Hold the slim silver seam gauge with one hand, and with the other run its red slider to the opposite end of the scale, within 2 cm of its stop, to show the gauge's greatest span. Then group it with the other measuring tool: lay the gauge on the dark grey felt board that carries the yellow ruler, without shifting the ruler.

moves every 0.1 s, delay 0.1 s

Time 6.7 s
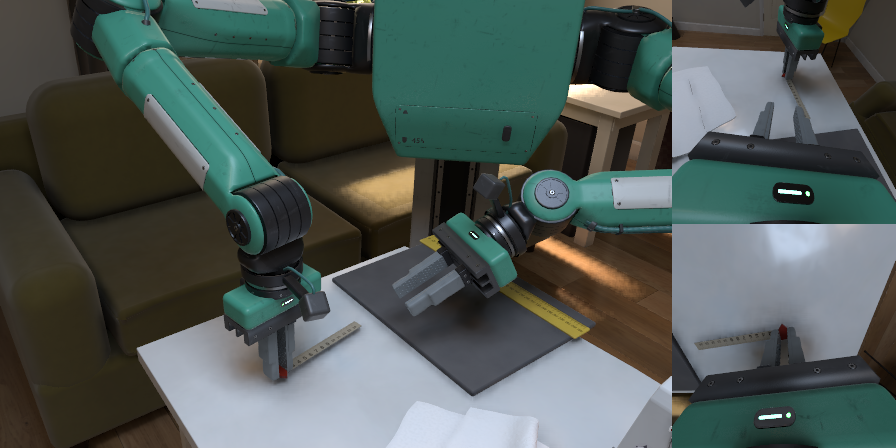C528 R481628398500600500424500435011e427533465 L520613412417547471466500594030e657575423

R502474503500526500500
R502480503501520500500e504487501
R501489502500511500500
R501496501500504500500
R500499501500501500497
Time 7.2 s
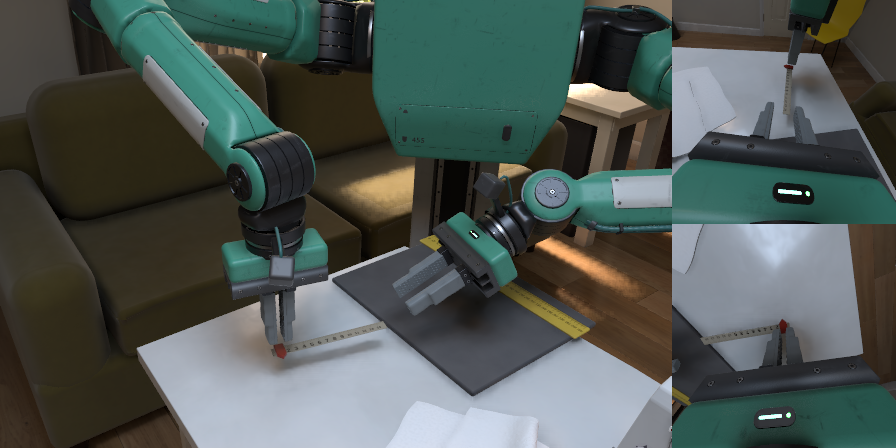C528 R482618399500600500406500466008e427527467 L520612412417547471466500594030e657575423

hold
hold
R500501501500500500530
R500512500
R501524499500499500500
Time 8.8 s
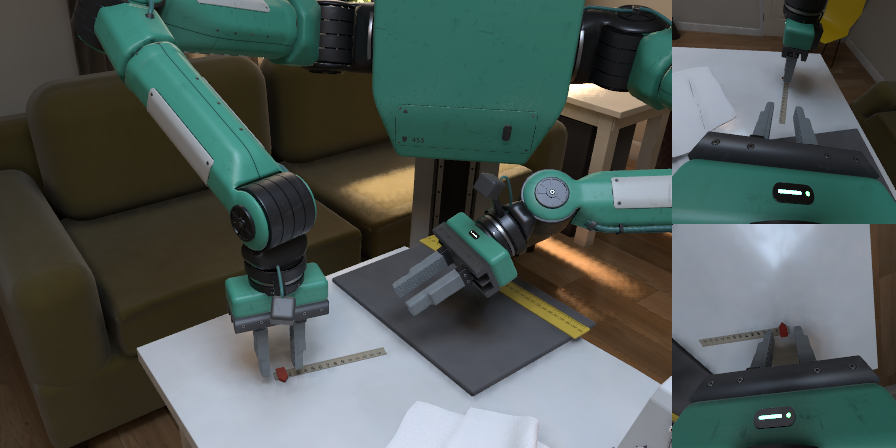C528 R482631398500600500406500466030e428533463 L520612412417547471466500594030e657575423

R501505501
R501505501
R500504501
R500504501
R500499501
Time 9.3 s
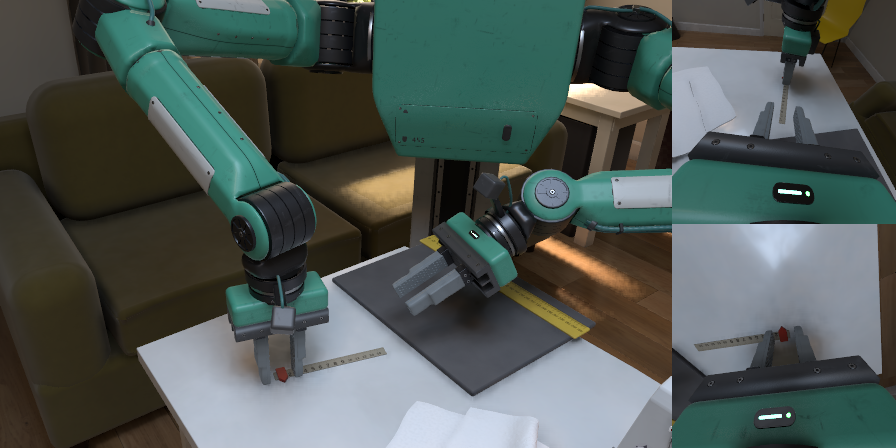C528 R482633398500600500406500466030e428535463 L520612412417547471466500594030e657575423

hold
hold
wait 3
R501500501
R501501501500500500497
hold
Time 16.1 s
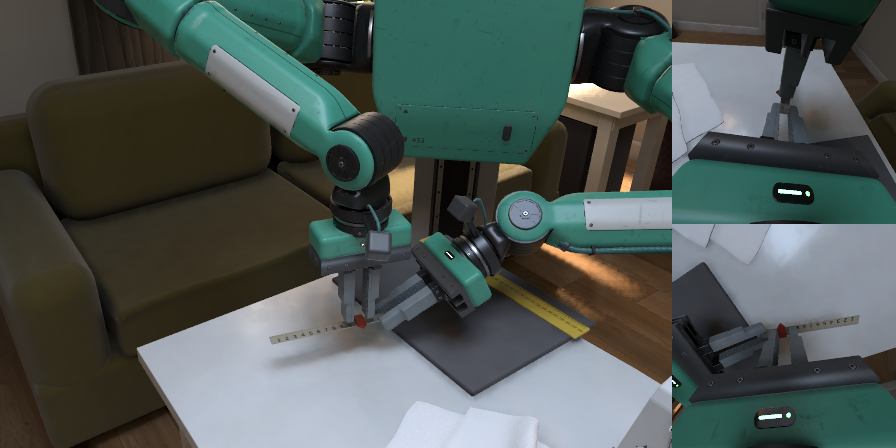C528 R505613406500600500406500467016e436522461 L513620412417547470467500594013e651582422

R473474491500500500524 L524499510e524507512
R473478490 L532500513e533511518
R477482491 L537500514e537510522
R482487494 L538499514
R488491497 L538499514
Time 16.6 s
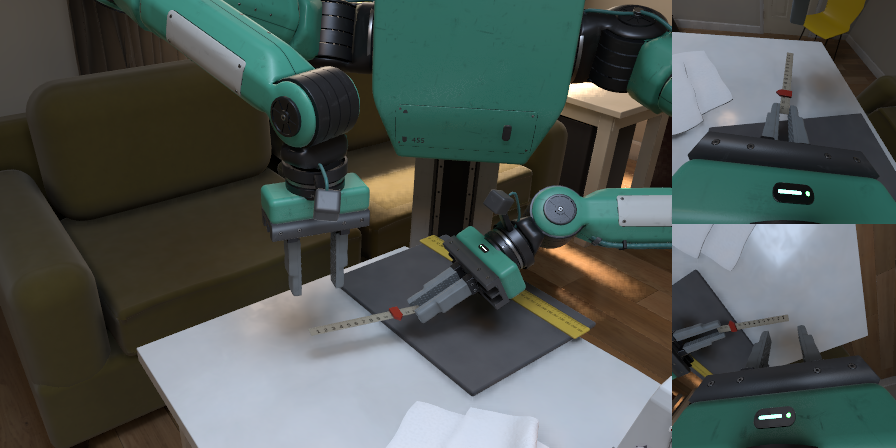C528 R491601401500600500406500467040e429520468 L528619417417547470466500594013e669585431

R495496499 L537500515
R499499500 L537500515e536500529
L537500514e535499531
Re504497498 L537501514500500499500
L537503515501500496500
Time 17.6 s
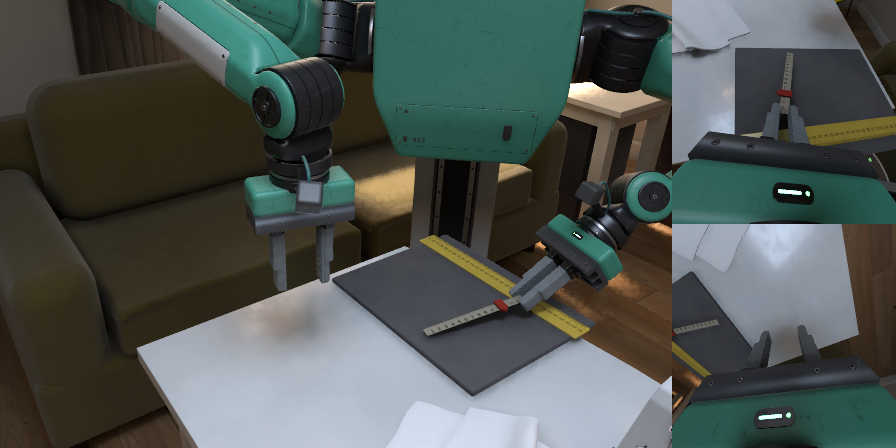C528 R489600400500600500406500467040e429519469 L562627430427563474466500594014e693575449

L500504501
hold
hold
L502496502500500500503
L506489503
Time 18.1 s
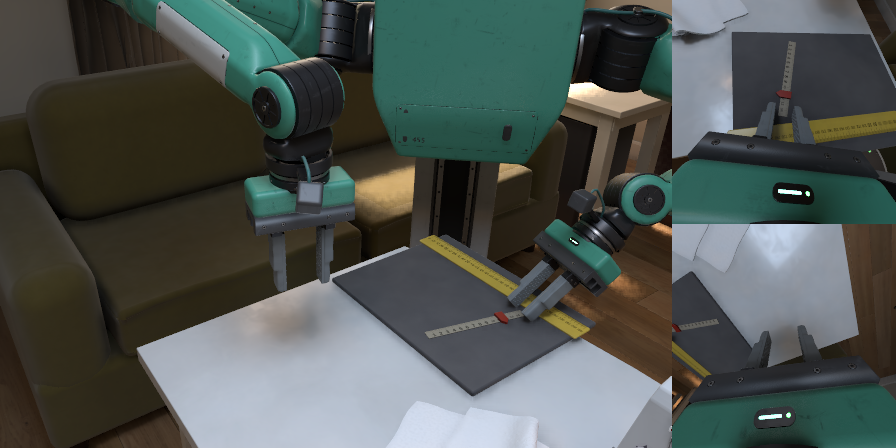C528 R489600401500600500406500467040e429519469 L563629430430567475466500594029e693574449

L511478505499500500507
L516468507
L517464507500500500505
L513470505
L506484502
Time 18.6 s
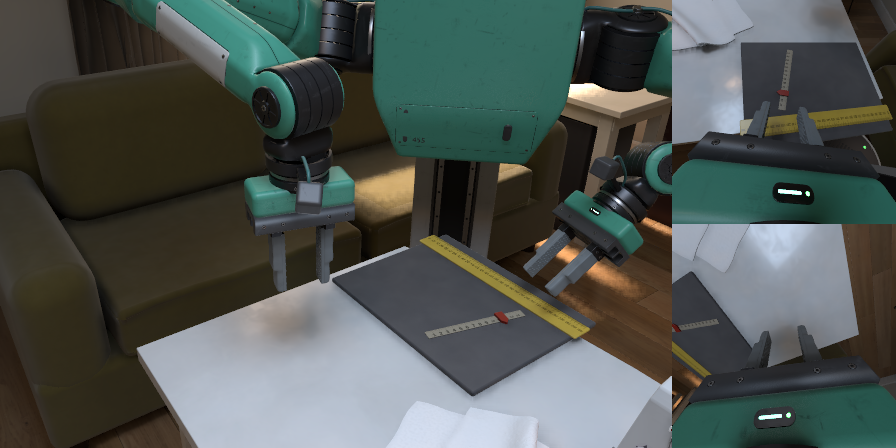C528 R489600401500600500406500467040e429519469 L570615432430567475466500594040e700565457

hold
hold
hold
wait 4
L499499501
hold
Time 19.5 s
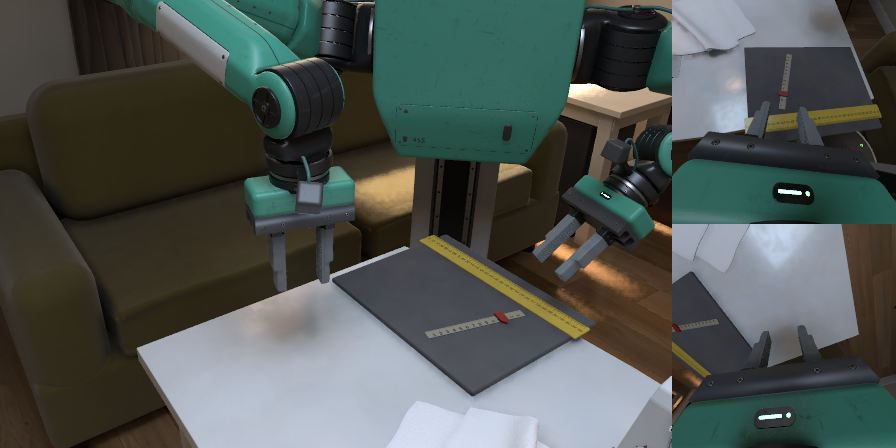C528 R489600401500600500406500467040e429519469 L571613432430567475466500594040e701564457

hold
hold
hold
hold
hold
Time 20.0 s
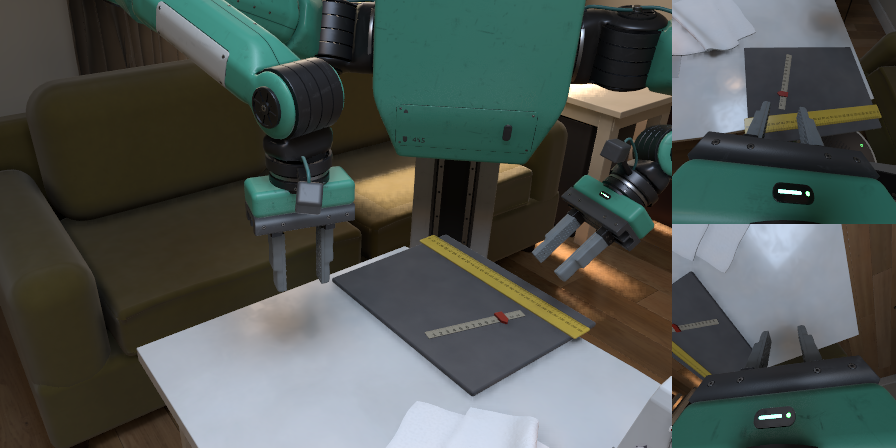C528 R489600401500600500406500467040e429519469 L571613432430567475466500594040e701564457

hold
hold
hold
hold
hold
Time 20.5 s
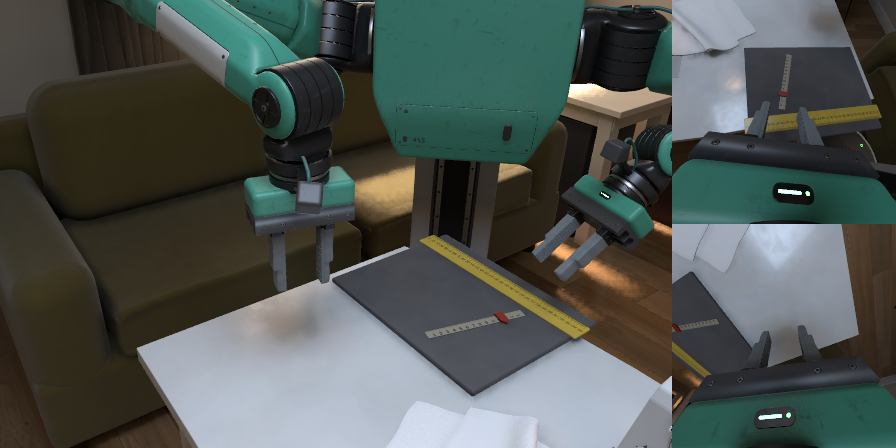C528 R489600401500600500406500467040e429519469 L571613432430567475466500594040e701564457

done
